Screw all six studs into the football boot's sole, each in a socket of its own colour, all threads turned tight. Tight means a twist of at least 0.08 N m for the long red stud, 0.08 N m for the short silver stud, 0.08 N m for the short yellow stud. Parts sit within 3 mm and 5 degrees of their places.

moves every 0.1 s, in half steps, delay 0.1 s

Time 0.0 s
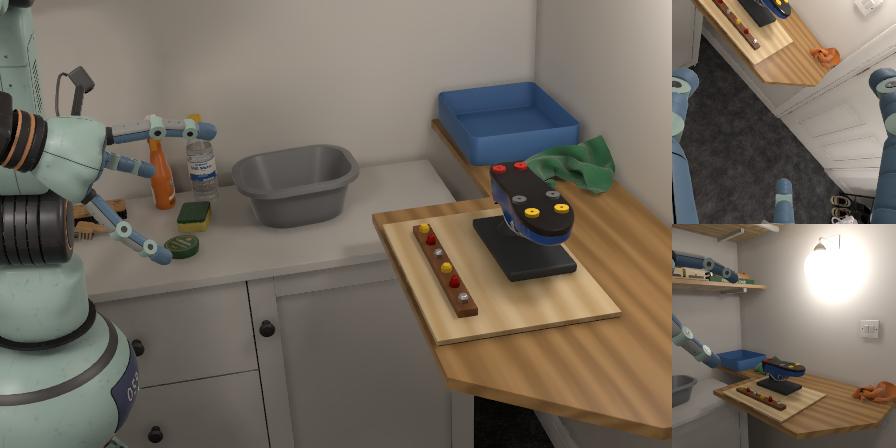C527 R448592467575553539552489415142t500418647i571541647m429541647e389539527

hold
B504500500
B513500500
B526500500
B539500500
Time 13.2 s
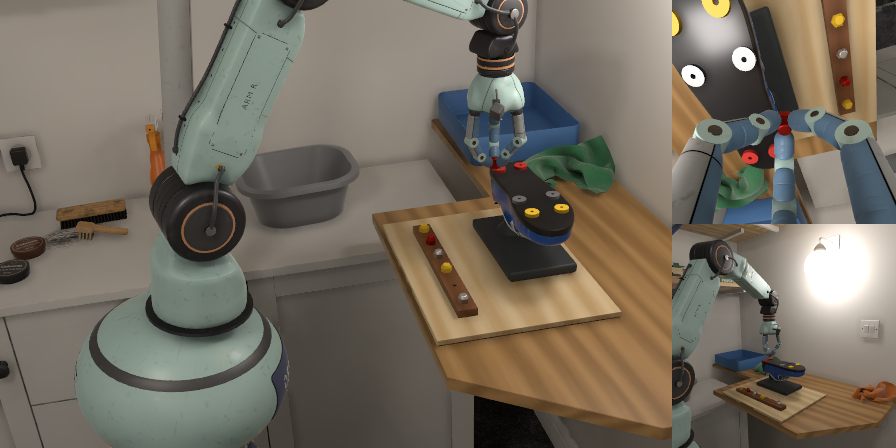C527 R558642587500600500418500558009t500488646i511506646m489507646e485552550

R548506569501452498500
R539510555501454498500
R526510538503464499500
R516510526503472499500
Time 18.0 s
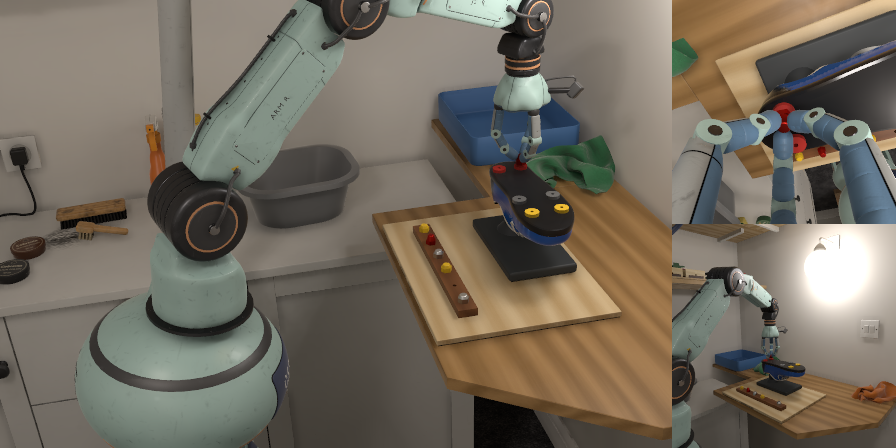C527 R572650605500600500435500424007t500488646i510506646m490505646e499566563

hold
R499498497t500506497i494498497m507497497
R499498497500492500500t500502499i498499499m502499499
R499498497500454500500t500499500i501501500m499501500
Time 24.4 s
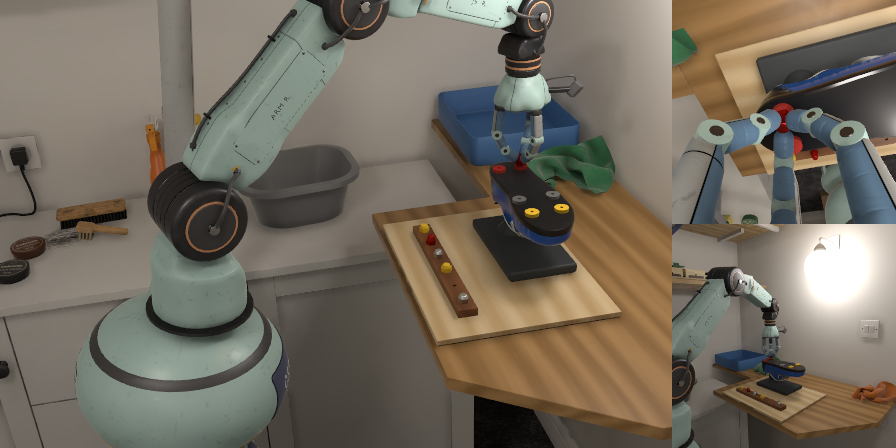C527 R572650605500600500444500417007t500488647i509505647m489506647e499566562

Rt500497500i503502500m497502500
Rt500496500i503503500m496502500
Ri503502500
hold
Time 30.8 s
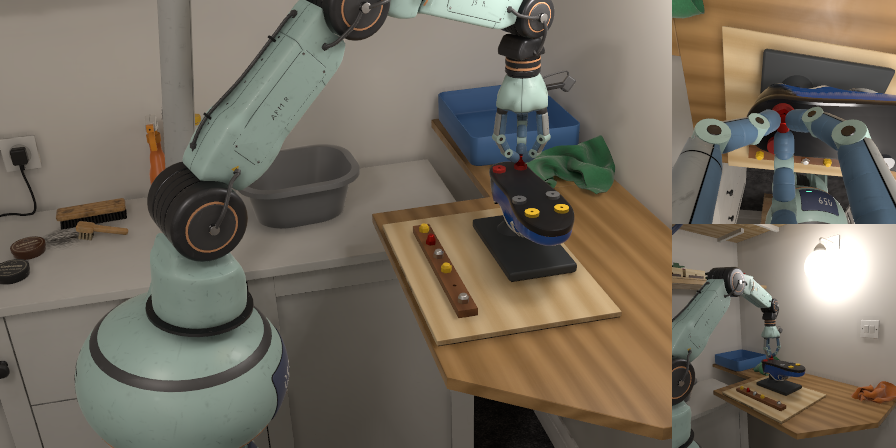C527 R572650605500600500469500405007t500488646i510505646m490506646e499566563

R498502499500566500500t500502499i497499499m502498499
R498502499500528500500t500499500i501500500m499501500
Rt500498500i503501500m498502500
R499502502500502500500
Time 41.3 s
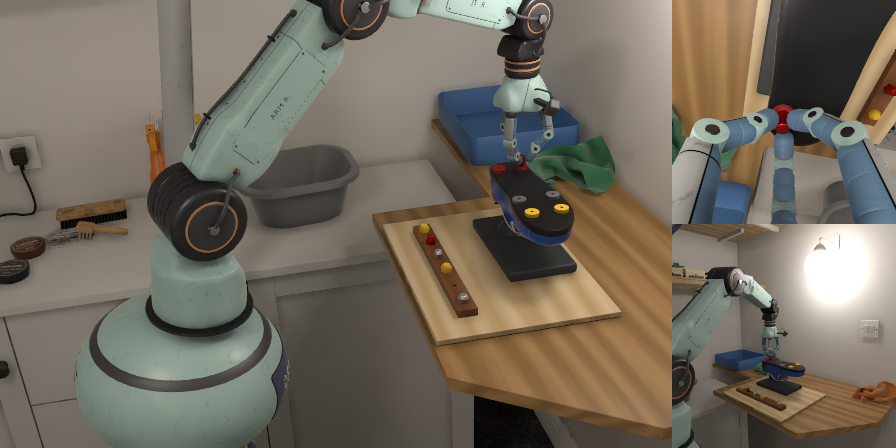C527 R572651605500600500401500512009t500487646i510506647m488507647e499566562

R500500500500508500500m516491490
R500500500500544500500t500512494
R500500500500584500500i486492491
R500500500500604500500i485491490m516489490
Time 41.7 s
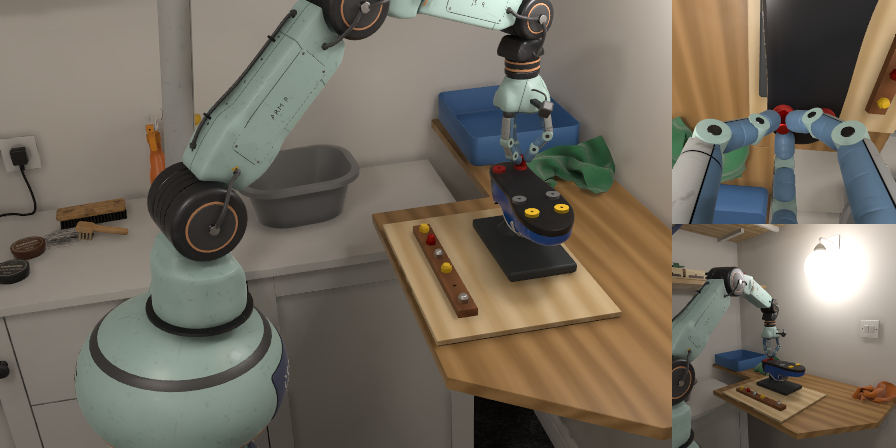C527 R572651605500600500406500535007t500488646i509505646m490507646e499566562

R500502500500606500500t500514492i482490488m518488488
R500502500500606500500t500516491i480489486m520486486
R501502498500606500500i479489485m520486485
R501502498500608500500
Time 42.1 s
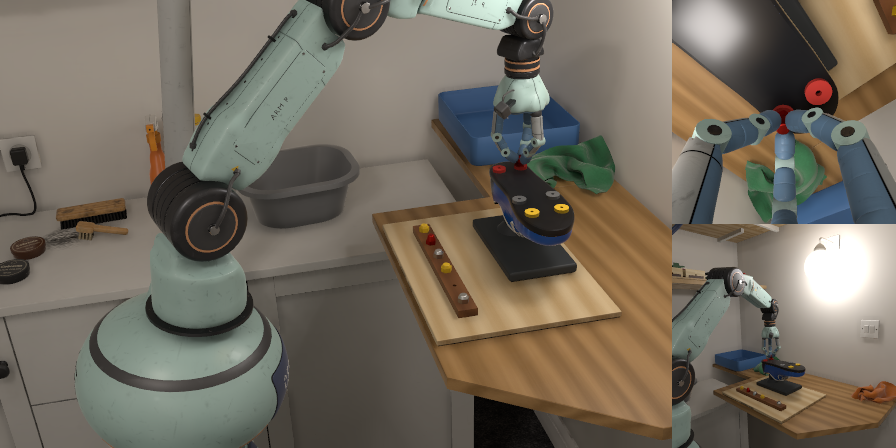C527 R572651605500600500459500591007t500488646i509505646m490507646e499566563

R501502498501608498500t500516491
R501502498501606498500
R501502498500606500500
R501502498502608501500
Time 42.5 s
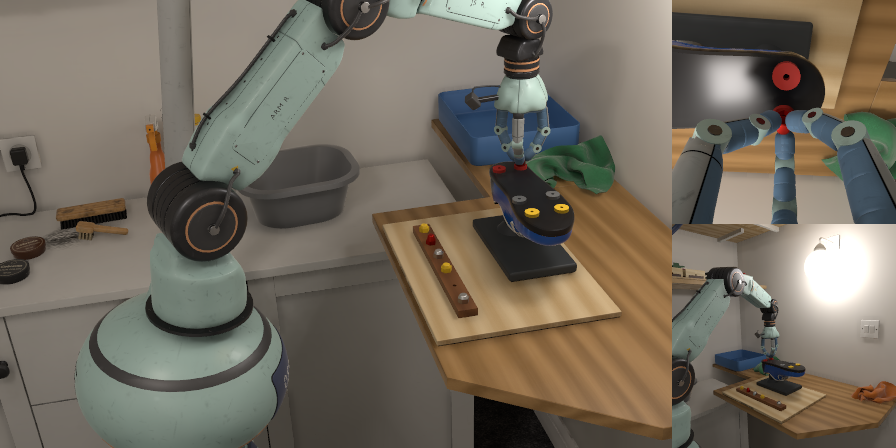C527 R572651605500600500539500592007t500489646i509505646m490507646e499566563

R501504498500608500500
R501502498500608500500
R499502497500608500500
R499504497500606500500m520485485
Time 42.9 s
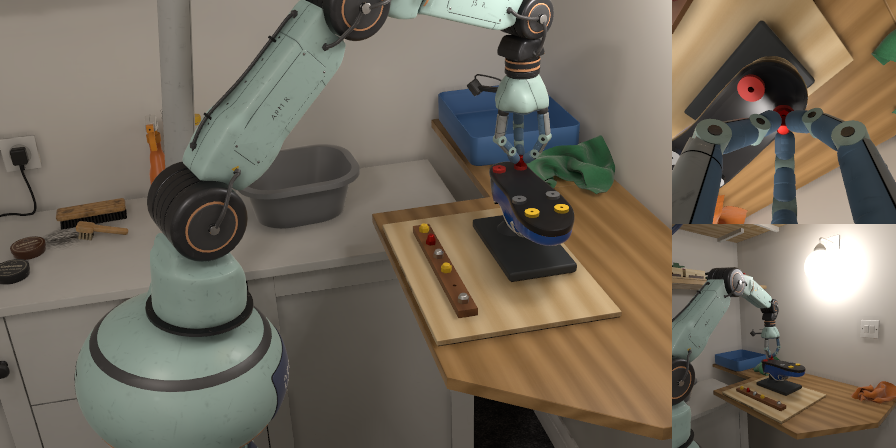C527 R572651606500600500594500535007t500489646i509505646m490507646e499566563

R499504497500606500500
R499502497500606500500
R499502497500604500500
R499504497500580500500
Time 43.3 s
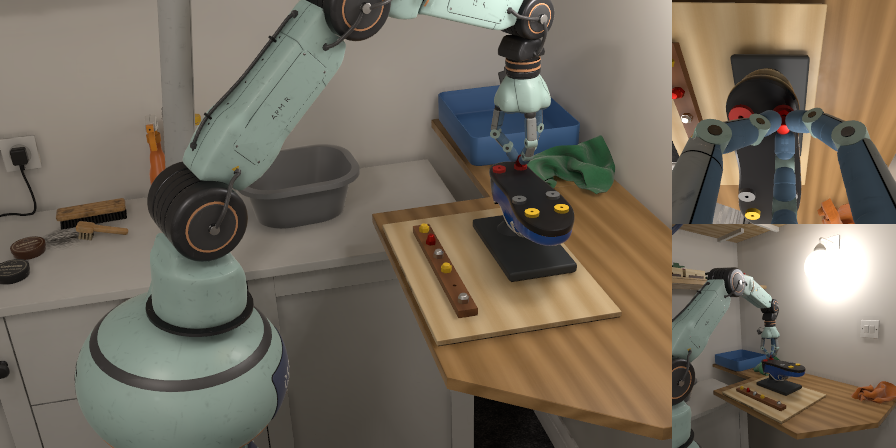C527 R572651606500600500590500457007t500488646i509505646m490507646e499566563

R497502496500556500500
R497502496500544500500
R498502499500542500500i478490485m519484486
R498502499500540500500
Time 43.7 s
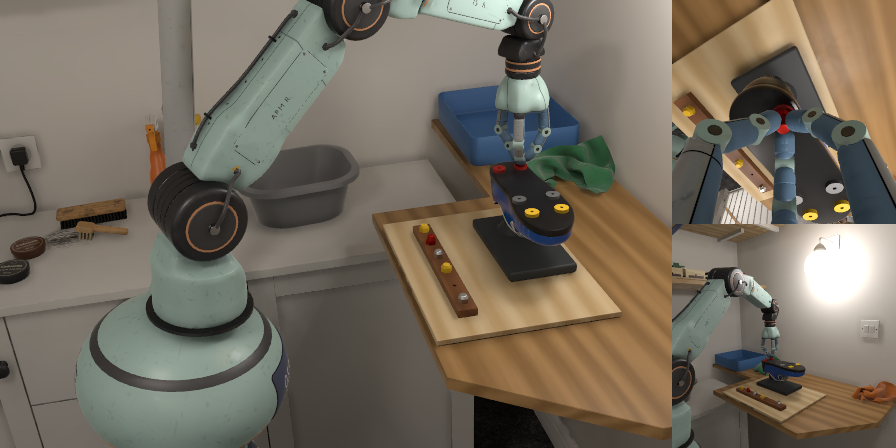C527 R572651605500600500564500423006t500488646i510505646m490506646e499566563

R498502499500540500500
R498504499500542500500
R498504499500540500500
R498502499500540500500
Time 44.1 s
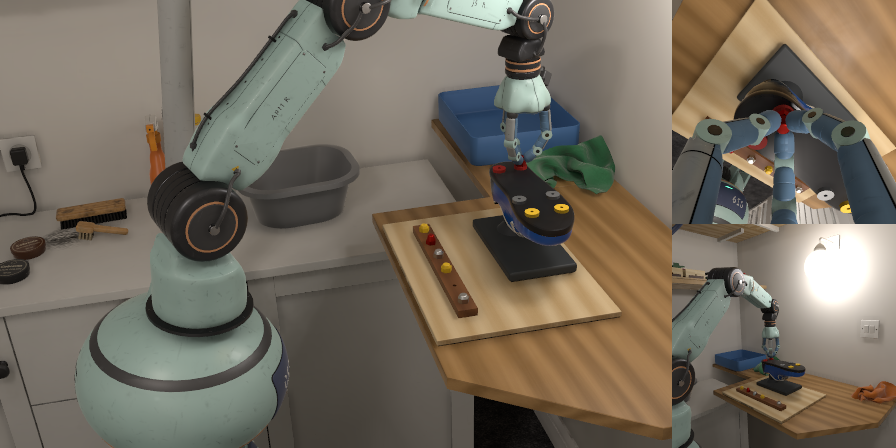C527 R572651605500600500537500407006t500488646i509505646m490506646e499566563

R498502499500542500500
R498504499500542500500
R498504499500540500500
R498502499500540500500
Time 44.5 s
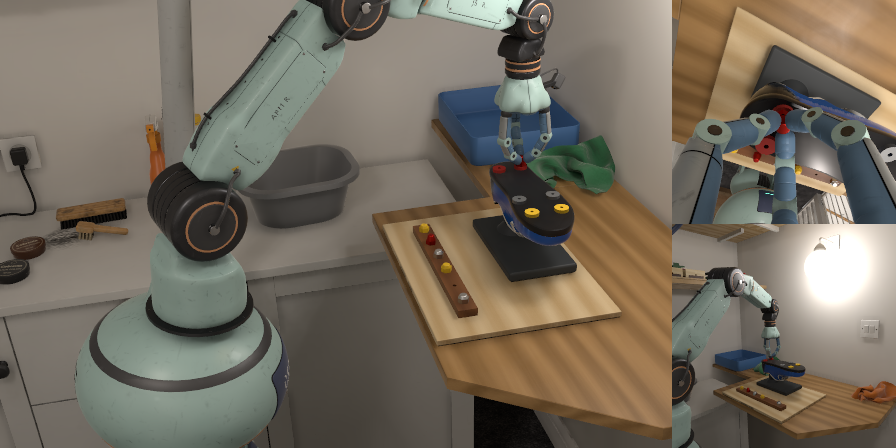C527 R572651605500600500507500400006t500488646i510504646m491507646e499566563

R498502499500540500500i477492485m517482485
R498504499500540500500
R498504499500540500500
R500502500500530500500
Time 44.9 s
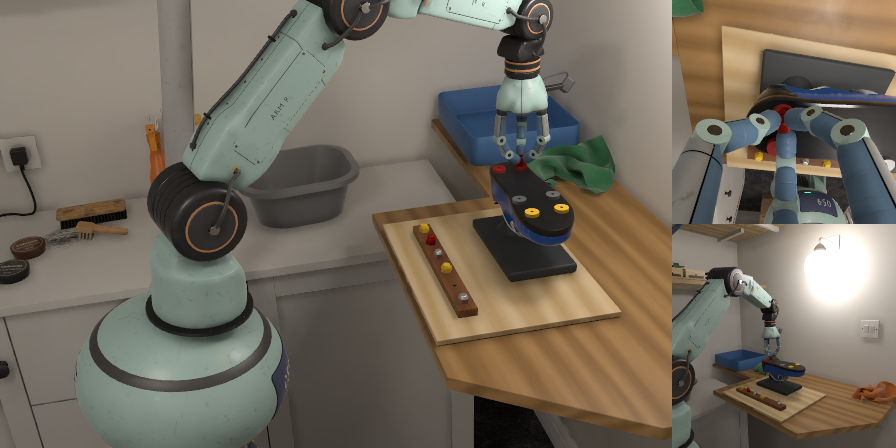C527 R572651605500600500480500402007t500488646i511503646m491507646e499566563

R500502500500520500500i475495485m515481486
R500502500502514501500
R500500500500496500500
hold
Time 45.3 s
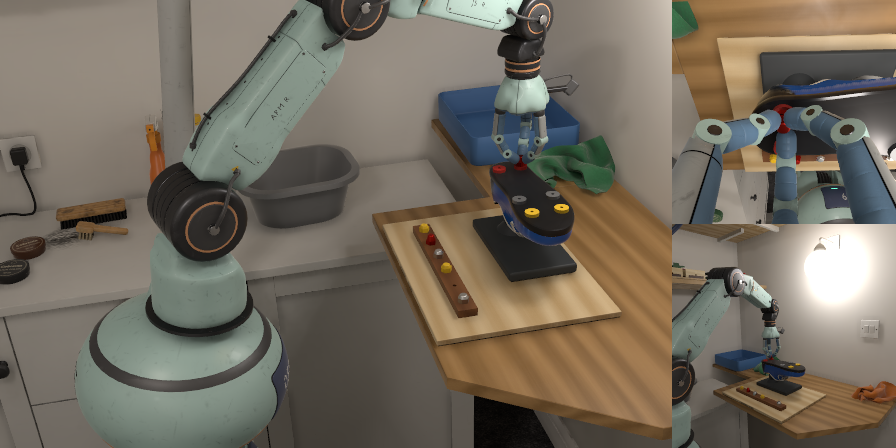C527 R572651605500600500463500407006t500488646i511503646m492507646e499566563

Ri475496485m515480486
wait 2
R500498500t500512494i482496490m512486491
R500496500500498500500t500504499i494499498m503495498
Rt500499500i501500500m499501500
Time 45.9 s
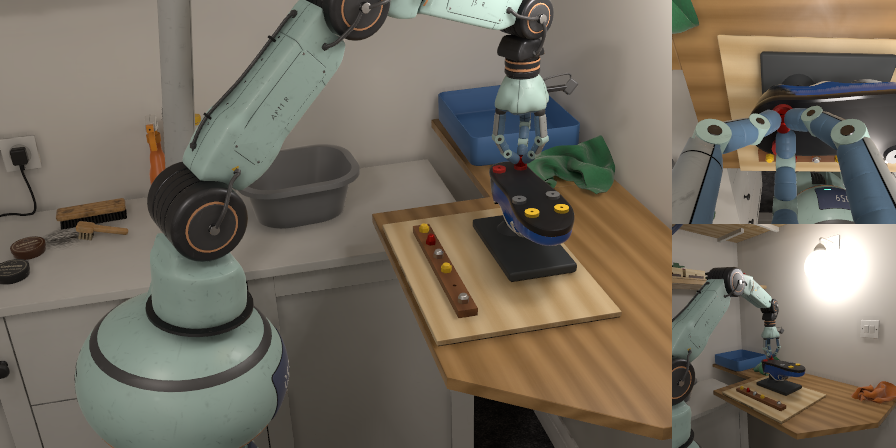C527 R572651605500600499467500405007t500488646i510503646m491507646e499566563

Rt500497500i503502500m497502500
Rt500495499i504502499m496502499
hold
Rt500498500i503503500m497501500
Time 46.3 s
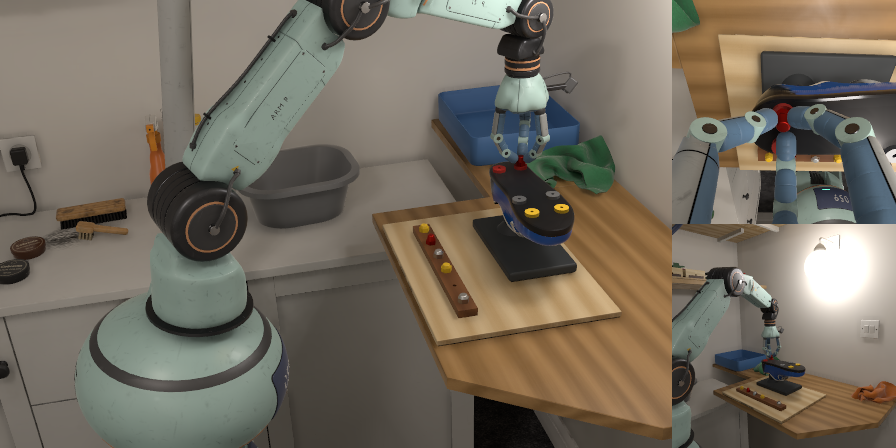C527 R572650605500600500468500405014t500484646i514505646m488509646e499566563

R500496500t500497501i504504501m495502501
R500490500t500497501i503504501
R498480499502486501500m496501501
R496470498502462501500t500498500i501502500
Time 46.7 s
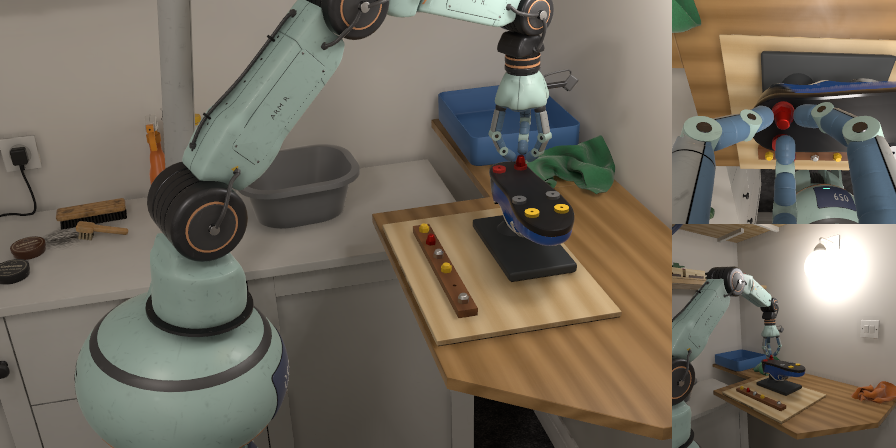C527 R572649605500600500469500405023t500481647i517509646m484511646e499566563

R485468495500438500500
R465470489497414501500
R448478483497398501500
R438488480500394500500
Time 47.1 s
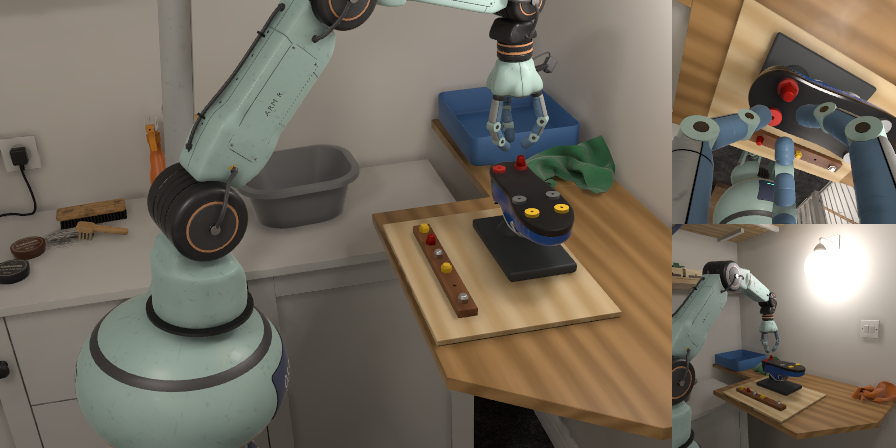C527 R567642604500600500522500402025t500479646i518510646m482511647e495561560

R436496479500394500500
R436504479499394502500
R438512480499396502500
R440520481499396502500
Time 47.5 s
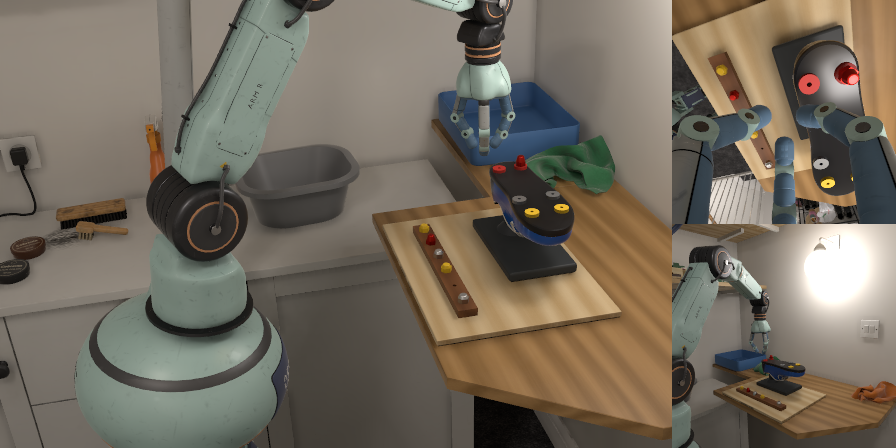C527 R554642600501600500580500440025t500479646i518510646m482511647e484553555

R441526479499394502500
R445534481499392502500
R450540484499396502500
R455546487497396501500
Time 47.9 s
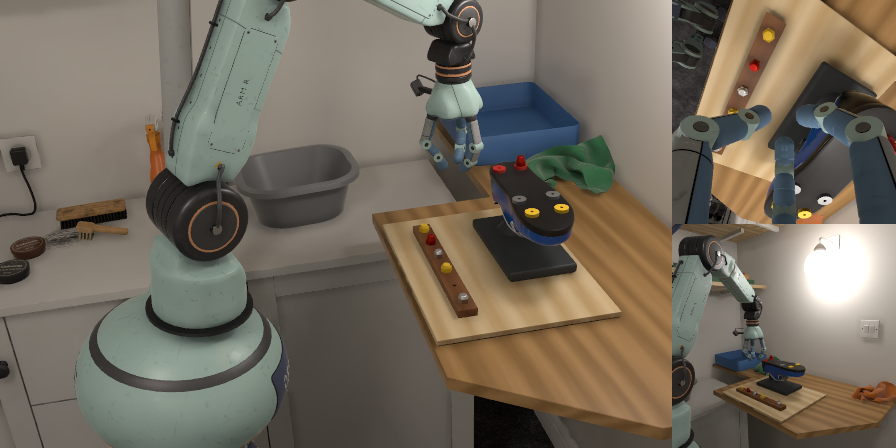C527 R540649595500600500597500525025t500479646i518510646m482511647e476548551

R462552487498396499500
R470556489500396500500
R475560492499394502500
R482562496499394502500
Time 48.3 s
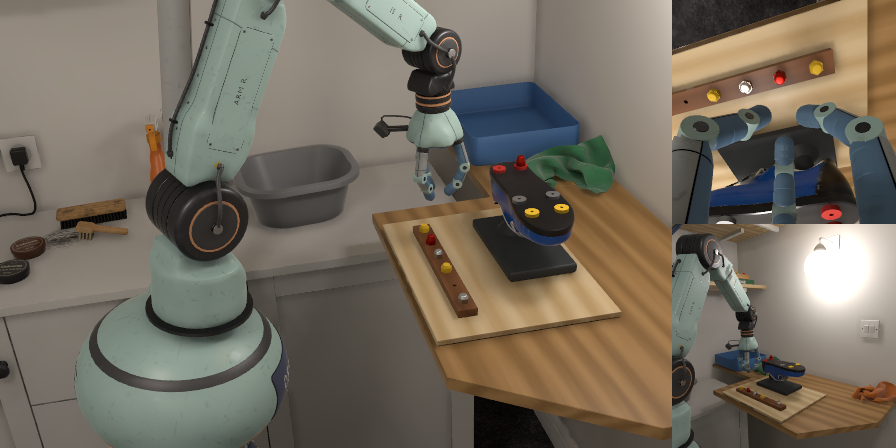C527 R532660593500600500550500587025t500479646i518510646m482511647e475547550

R487558498500406500500
R492548498500426500500
R496538498500450500500
R498526499500478500500
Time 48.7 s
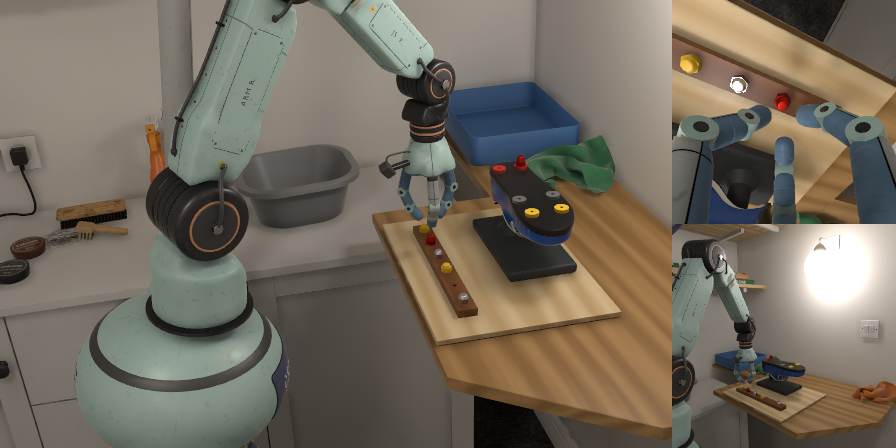C527 R529672592500600500488500599025t500479646i518510646m482511647e479549553

R500514500
R500506500
hold
hold
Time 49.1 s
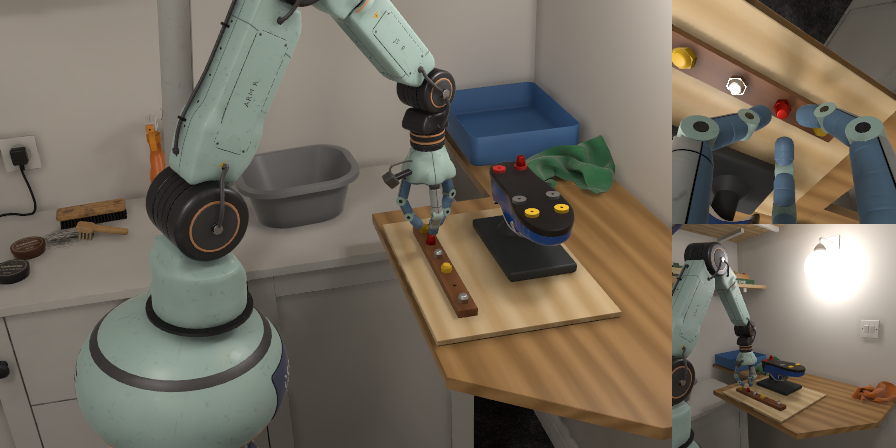C527 R529675592500600500483500599025t500479646i518510646m482511647e481551555

R501508498
R501516498
R501520498
R500522500
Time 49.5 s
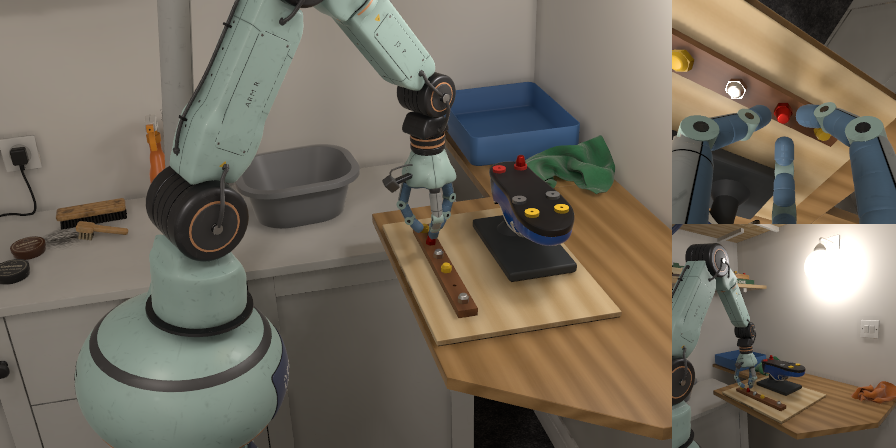C527 R529677592500600500483500599025t500479646i518510646m482511647e482551555

R500518500
R500510500
R500504500
R500504500
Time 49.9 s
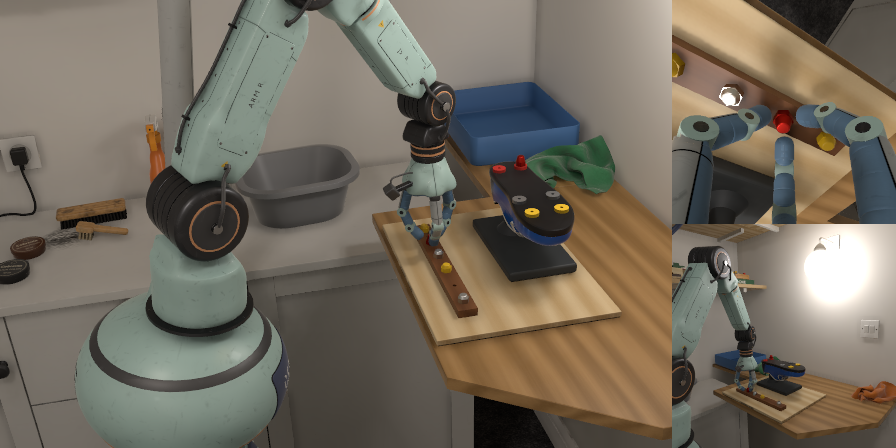C527 R529680592500600500484500599025t500479646i518510646m482511647e484553556

R500502500t500506500i495497500m504497500
Rt500510500i492495500
Rt500505500i496498500m505497500
Rt500505500i495498500m505497500
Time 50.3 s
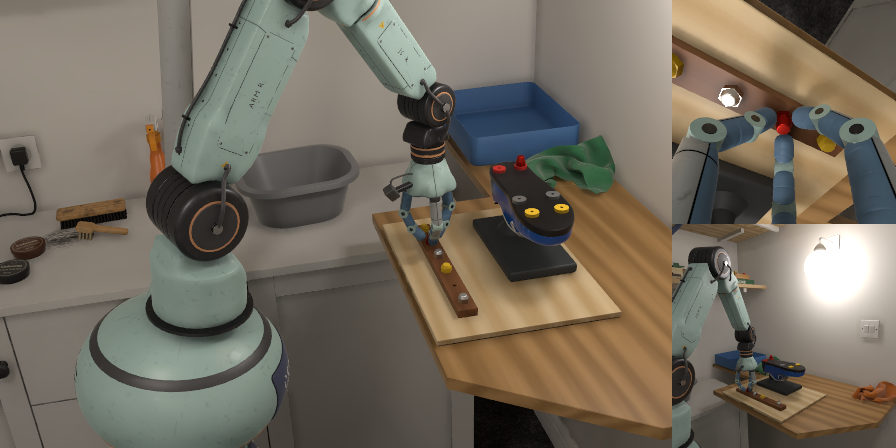C527 R529681592500600500484500599018t500484647i515508647m484509647e484553557

Rt500501500i499500500m503498500
Rt500504498i495497497m504498497
Rt500507496i492495495m508496495
Rt500508496i491494495m509495494
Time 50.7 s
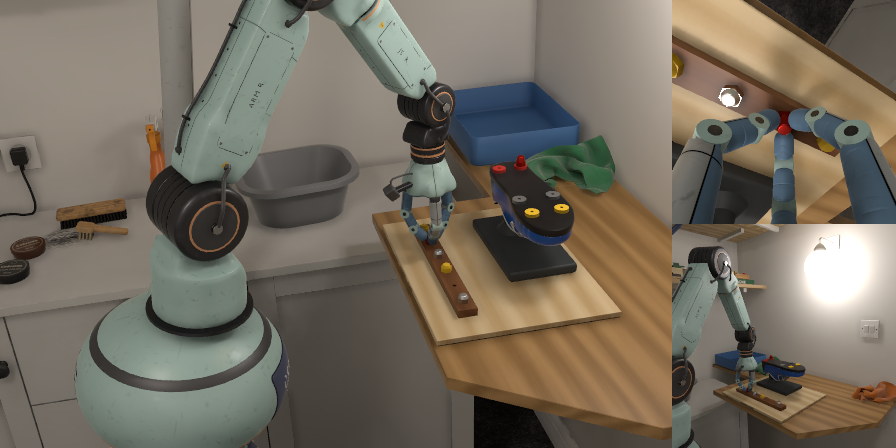C527 R529681592500600500484500599010t500488646i511506646m488507646e484553556

Rt500505498i493496497m507496497
Ri494497497m506496497
hold
hold
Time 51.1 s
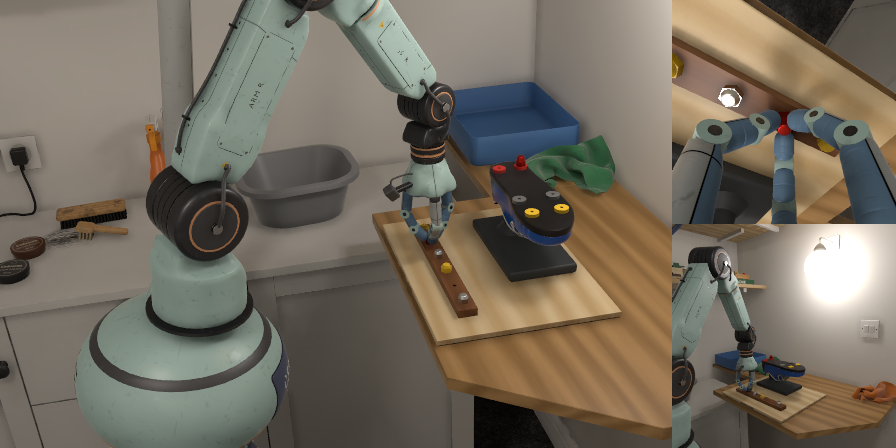C527 R529681592500600500484500599009t500488646i511506646m488507646e484553557

R500496500
R500488500
R500476500
R500464500500498500500
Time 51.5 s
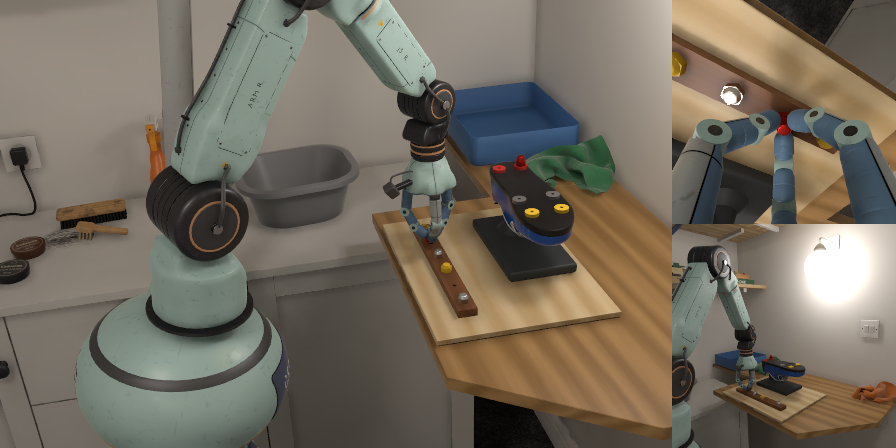C527 R529679592500600500484500599009t500488646i510506646m488507646e483552556

R502450501500488500500
R505438503500478500500
R510432503500466500500
R517428506500456500500
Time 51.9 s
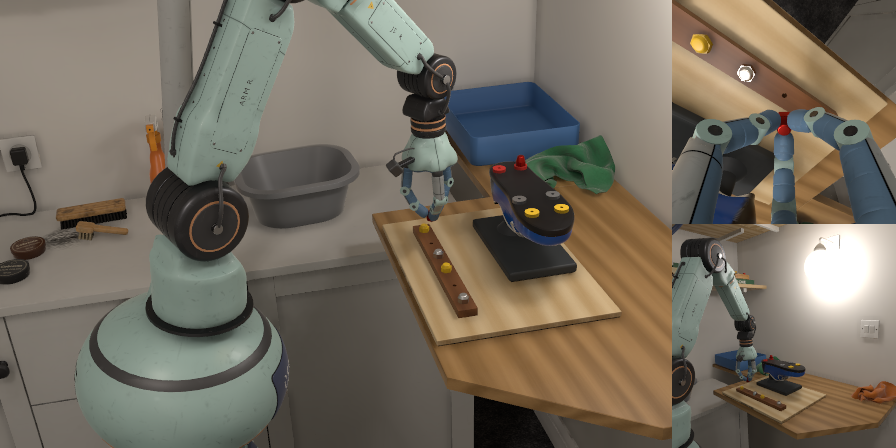C527 R530667592500600500472500596009t500488646i510506646m488507646e478549552

R524428510499452502500
R530434513499452502500
R539438515498452499500t500507497i492496496m507495496
R547444517498452499500t500505498i494497497m506496497
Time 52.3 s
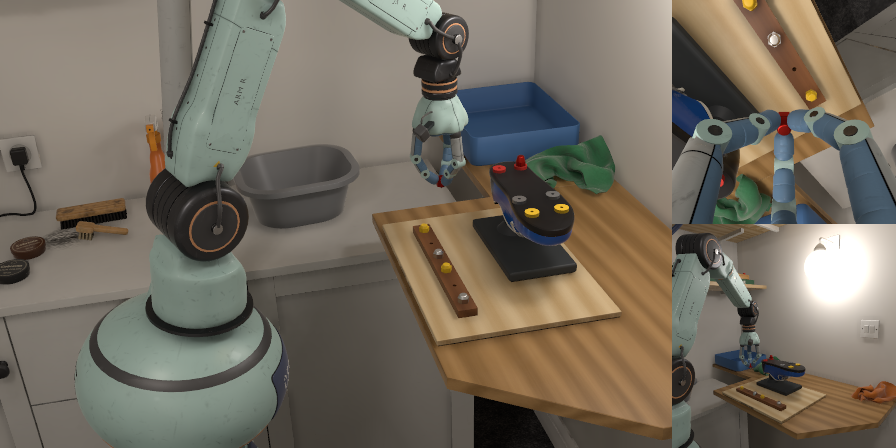C527 R536652594500600500439500579009t500488646i510506646m488507646e474547550

R556454521500452500500
R562466524500452500500t500506497i493496496m507495496
R567478527500452500500t500505497i494497497m506496497
R565490526500452500500t500506497i493496496m507495496
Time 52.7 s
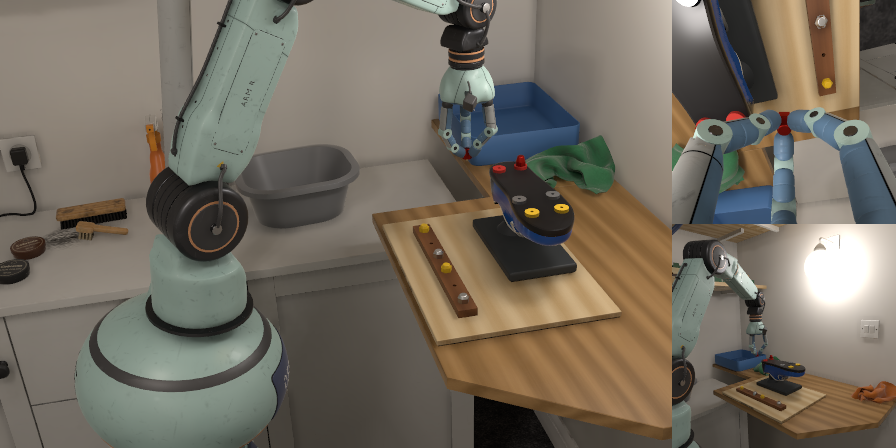C527 R549642599500600500415500552009t500488646i510506646m488507646e480550553

R555502523500452500500t500507496i492496495m508495495
R545510518501454498500t500508496i491495495m509494495
R530512511501462498500
R517510506501472498500
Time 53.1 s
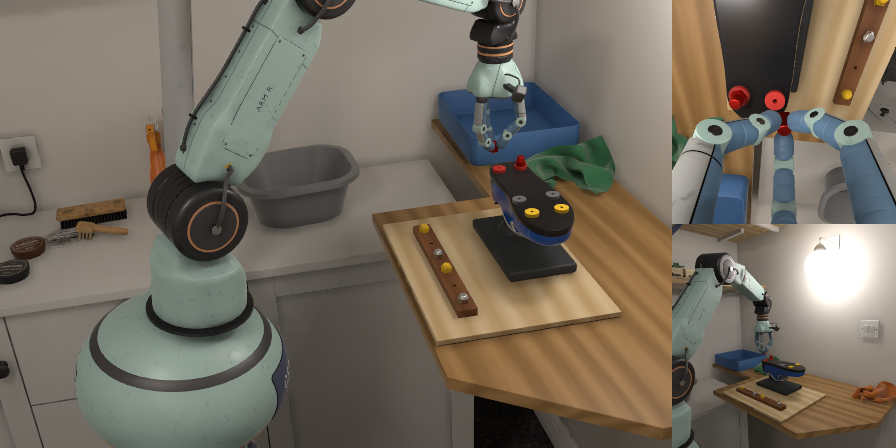C527 R560643603500600500402500519008t500489646i510506646m488507646e489556558

R509506504501484498500t500505498i494497497m506496497
hold
hold
hold
